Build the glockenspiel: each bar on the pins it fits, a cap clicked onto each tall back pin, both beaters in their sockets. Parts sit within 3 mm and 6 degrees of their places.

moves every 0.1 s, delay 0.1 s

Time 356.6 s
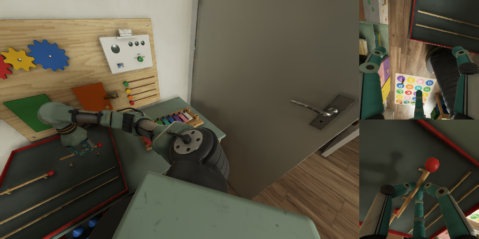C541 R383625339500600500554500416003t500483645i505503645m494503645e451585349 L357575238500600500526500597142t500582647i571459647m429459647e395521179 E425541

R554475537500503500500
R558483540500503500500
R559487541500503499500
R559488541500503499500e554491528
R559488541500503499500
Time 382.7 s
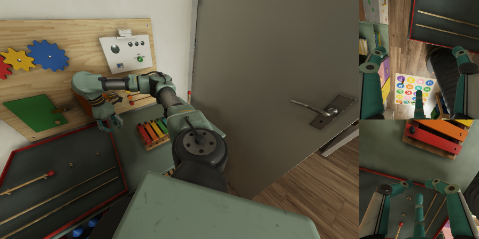C541 R410611357510599505537501407030t500477646i520511646m480511646e473558368 L356576238500600500526500597142t500582647i571459647m429459647e394521179 E425541

R444509456499500503500
R444510456498500503500
R444510456498500504500
R444510457
R444509456499499504500
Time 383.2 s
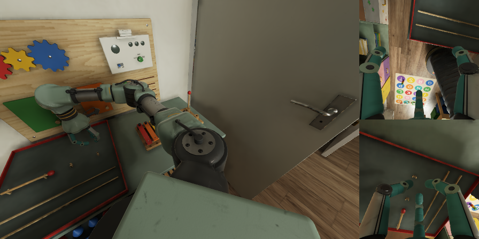C541 R386616340506600502538500407030t500477646i520511646m480511646e451562355 L356576238500600500526500597142t500582647i571459647m429459647e395521179 E425541

R445509456
R446510457499500504500
R453514463
R463518470499500503500
R478518481
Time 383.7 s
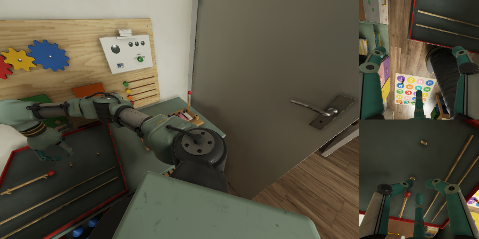C541 R365621324503600501538500407030t500477646i520511646m480511646e433566336 L357576238500600500526500597142t500582647i571459647m429459647e395521179 E425541

R490514491
R498509497
hold
hold
R501499499
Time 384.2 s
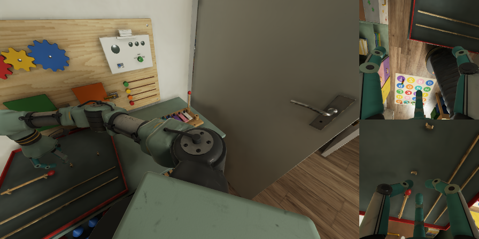C541 R362626321501600501538500408030t500477646i520511646m480511646e431568332 L357576238500600500526500597142t500582647i571459647m429459647e395521179 E425541

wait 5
R502498500
hold
hold
R502498500 B503498505
B512494519
B524488538
B533483552
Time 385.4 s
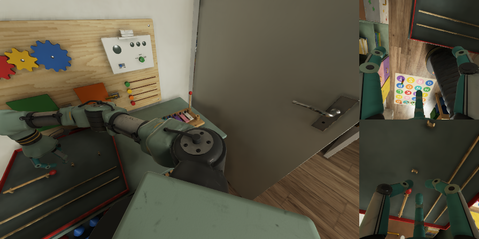C541 R361625322501600501538500408030t500477646i520511646m480511646e427568333 L356575239500600500526500597142t500582647i571459647m429459647e393521179 E425541

B536482555
B531484547
B520490530
hold
hold
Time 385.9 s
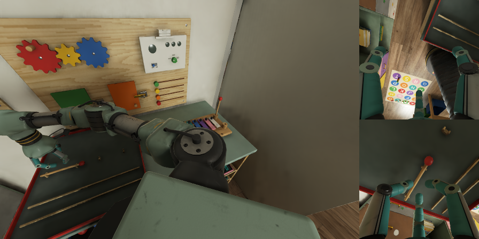C541 R363627321502600500538499408030t500477646i520511646m480511646e434568331 L357576238501600499526500597142t500582647i571459647m429459647e397521177 E425541

hold
hold
hold
hold
hold
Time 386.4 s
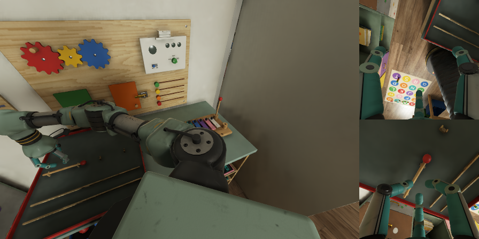C541 R362626322502600501538500408030t500477646i520511646m480511646e431568332 L356576238500600500526500597142t500582647i571459647m429459647e394521179 E425541

hold
hold
hold
hold
hold
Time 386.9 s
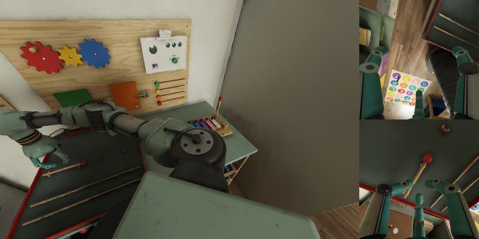C541 R362626322501600501538500408030t500477646i520511646m480511646e431568332 L356576238500600500526500597142t500582647i571459647m429459647e395521179 E425541

hold
R503511499
R504525499500499501500
R504538499
R503541499500499502500
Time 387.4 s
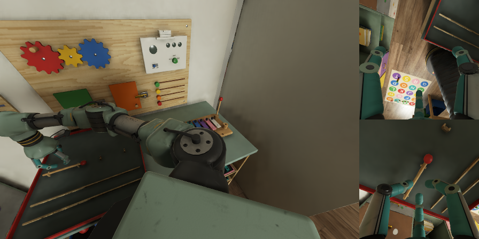C541 R362631322501600501539500408030t500477646i520511646m480511646e432572332 L357576238500600500526500597142t500582647i571459647m429459647e395521179 E425541

R502532499
R502521499500500501500
hold
hold
hold
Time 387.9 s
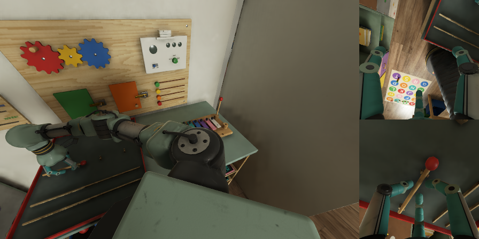C541 R363642322500600500539500408030t500477646i520511646m480511646e433578331 L357576238500600500526500597142t500582647i571459647m429459647e395521179 E425541

hold
R502500500t500504500i497498500m504498500
hold
R502500500t500504500i496498500m504497500
Rt500504500i496498500m504497500
Rt500504500i496498500m504497500
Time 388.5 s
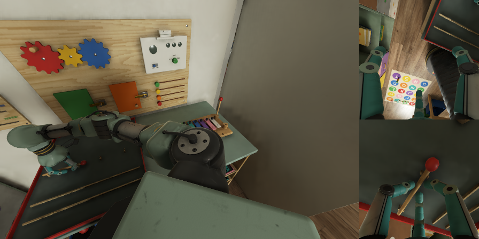C541 R363642322500600500539500408021t500481646i516509646m484509647e433578331 L357576238500600500526500597142t500582647i571459647m429459647e395521179 E425541

Rt500502500i496498500m504498500
Rt500499500i496498500m505498500
Ri496498500m505498500
Ri496498500m505497500
Ri496498500m505497500
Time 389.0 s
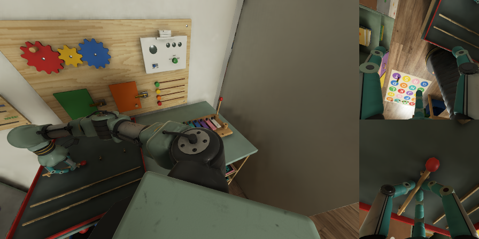C541 R363642322500600500539500408013t500481647i511507646m491506647e433578331 L357576238500600500526500597142t500582647i571459647m429459647e395521179 E425541

Ri496497500m505496500
Ri496497500m505496499
Ri496497500m504497499
Rt500504499i496498498m505496497
Rt500510495i489493492m513492491
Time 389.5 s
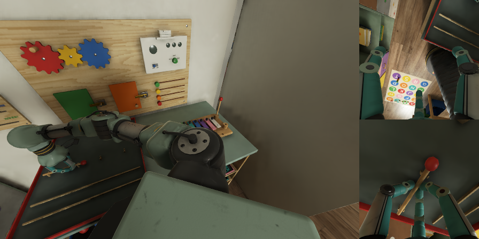C541 R363642322500600500539500408008t500481647i507504647m494504648e433578331 L357576238500600500526500597142t500582647i571459647m429459647e395521179 E425541

Rt500516492i482490486m520488485
R502497499t500517492i481489486m521488484
R502489499
R502480499m520488485
R501475499
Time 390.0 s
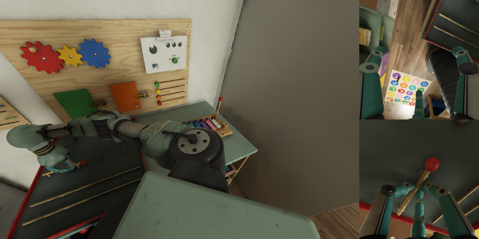C541 R363640322500600500539500408004t500483646i506503646m495503646e433577332 L357576238500600500526500597142t500582647i571459647m429459647e395521179 E425541

R501475499
R501482499
hold
hold
hold
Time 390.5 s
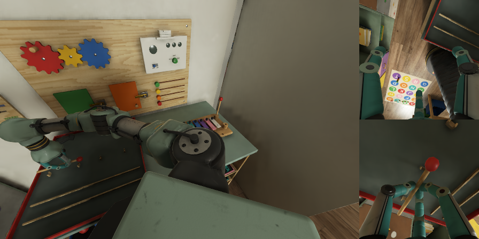C541 R363634322500600500539500408004t500483646i506503646m495503646e433574333 L357576238500600500526500597142t500582647i571459647m429459647e395521179 E425541

hold
R504484500
R508471502
R522461509
R539462516
R554472523
R563481527
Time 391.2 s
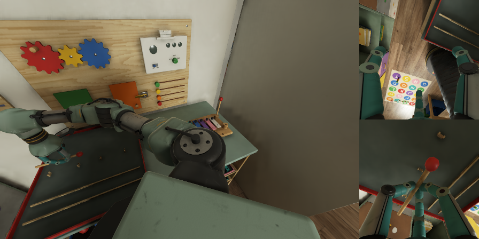C541 R370623325499600501539501408004t500483646i506503646m495503646e441568345 L357576238500600500526500597142t500582647i571459647m429459647e395521179 E425541

R567488528
R569491528
R569491528
R569492528
R568492528
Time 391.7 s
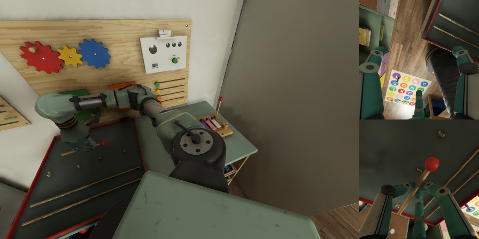C541 R397618337499600501539501408004t500483646i506503646m495503646e465565364 L356576238500600500526500597142t500582647i571459647m429459647e394521179 E425541

R568492528
R568491528
R568490527
R568490527
R568491526
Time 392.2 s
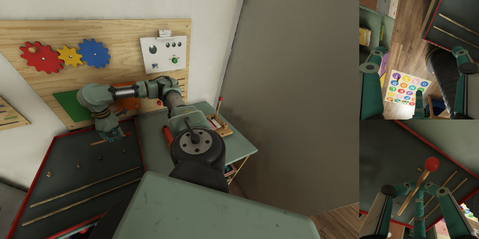C541 R424615349499600500539501408004t500483646i506503646m495503646e493561374 L356576238500600500526500597142t500582647i571459647m429459647e394521179 E425541

R568492526
R568491526
R568491525
R568491524500500498500
R565491522502501494500
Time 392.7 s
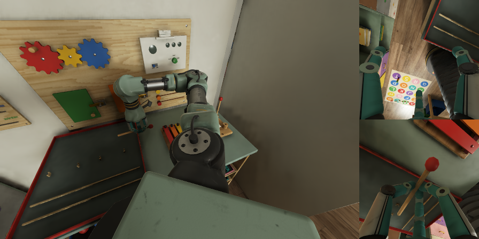C541 R452612360499600500539500408004t500483646i506503646m495503646e524555374 L356576238500600500526500597142t500582647i571459647m429459647e394521179 E425541

R563491521504502489500
R559492519506503484500
R557492518507504480500
R557493517508504477500
R557493517509504476500e508495497
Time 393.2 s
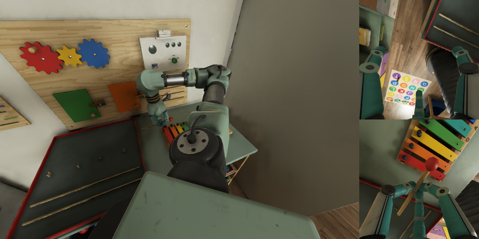C541 R477609369518598506536499407004t500483646i506503646m495503646e538550370 L356576238500600500526500597142t500582647i571459647m429459647e394522179 E425541

R557493516509504476500e508490496
R557493516509504476500e509481495
R557493515508504476500e504473495
R558493515507504476500e501468494
R558493514507504476500e498465494
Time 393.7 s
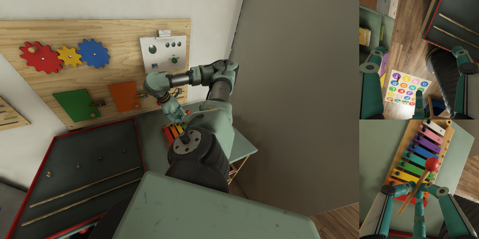C541 R501607376550585515530500405004t500483646i506503646m495503646e542541367 L356576238500600500526500597142t500582647i571459647m429459647e394521179 E425541

R558494514507504476500e494462494
R559494513507504476500e490467495
R559494513507504476500
R560494512506504476500
R560494512506504476500
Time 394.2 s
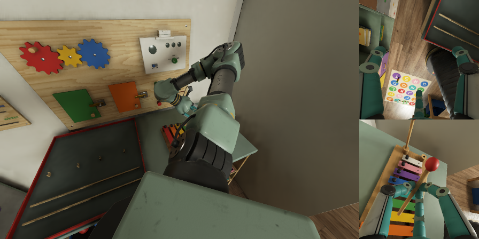C541 R526604382576562519524500403004t500483646i506503646m495503646e540529365 L356576238500600500526500597142t500582647i571459647m429459647e394522179 E425541

R560494512506504476500
R560494512506504475500e494502503
R561494512505504475500
R560495511505504475500
R559495511505503476500
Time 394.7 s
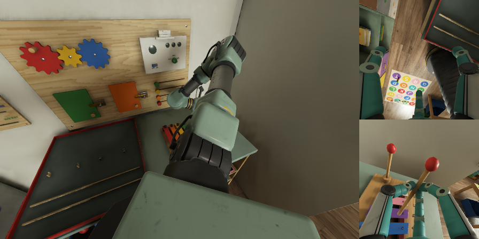C541 R551601388594531517518500402004t500483646i506503646m495503646e538528366 L356576238500600500526500597142t500582647i571459647m429459647e394522179 E425541

R556497510505503477500
R546506508504502482500
R534514505503502487500
R519518502
R509515500
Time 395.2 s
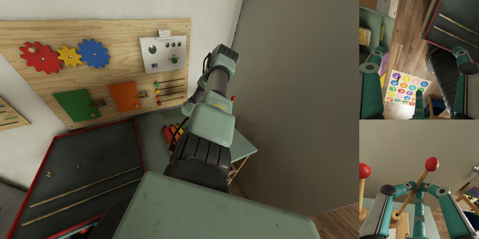C541 R570603392599503514514501401004t500483646i506503646m495503646e535537369 L356576238500600500526500597142t500582647i571459647m429459647e394521179 E425541

R503510499
hold
R501501499
hold
hold
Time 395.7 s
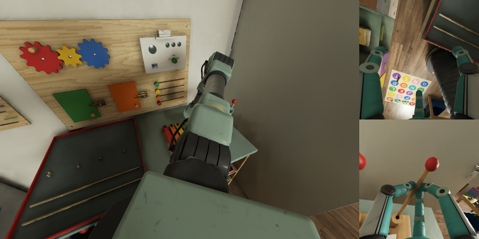C541 R572606392599502514514501401004t500483646i506503646m495503646e534539370 L356576238500600500526500597142t500582647i571459647m429459647e394522179 E425541

hold
R500499499
hold
R500500499
R500499499
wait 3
R500501498
R499504497
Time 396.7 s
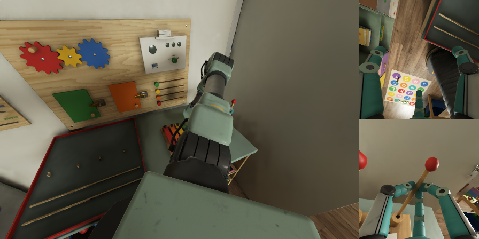C541 R571607392599502514514501401004t500483646i506503646m495503646e534540370 L356576238500600500526500597142t500582647i571459647m429459647e394521179 E425541

R499505497
R499504498
hold
hold
hold
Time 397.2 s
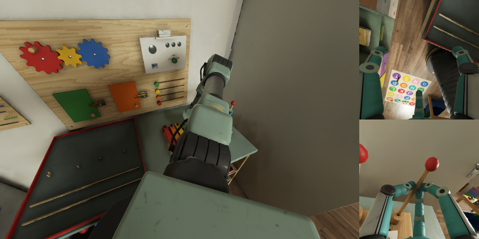C541 R571609391599502514514501401004t500483646i506503646m495503646e534541370 L356576238500600500526500597142t500582647i571459647m429459647e394521179 E425541

hold
R501500499500500501500
R501501499
R501503499
R501505499500500501500
R501506499
R501506499
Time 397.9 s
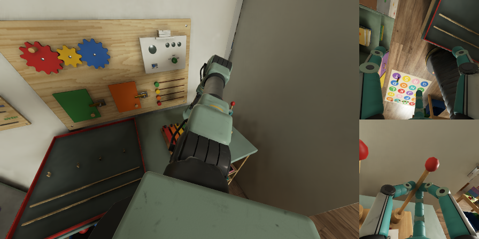C541 R571610391599503514514501401004t500483646i506503646m495503646e534542370 L356576238500600500526500597142t500582647i571459647m429459647e394522179 E425541

R501506499
R501506499
R501506499
R501506499
R501506499
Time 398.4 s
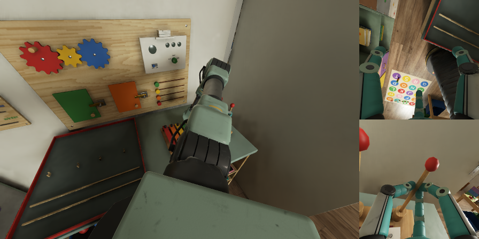C541 R571614391599503514514501401004t500483646i506503646m495503646e533545371 L356576238500600500526500597142t500582647i571459647m429459647e394522179 E425541

R501506499
R500506499
R500506499
R500505499
R501503499
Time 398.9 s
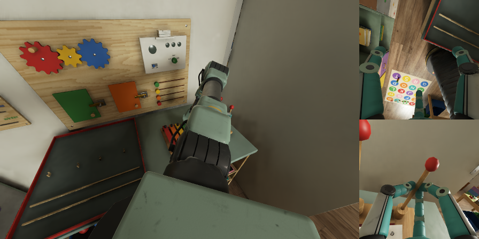C541 R571616391599503514514501401004t500483646i506503646m496503646e532548371 L356576238500600500526500597142t500582647i571459647m429459647e394522179 E425541

hold
hold
R500499499
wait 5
Rt500512494i486492491m515491489
Rt500509496i490494493m512493492
Rt500507497i492496495m509494494
Rt500506497i494497496m507495495
Rt500505498i495497497m506496496
Rt500504499i496498498m505496497
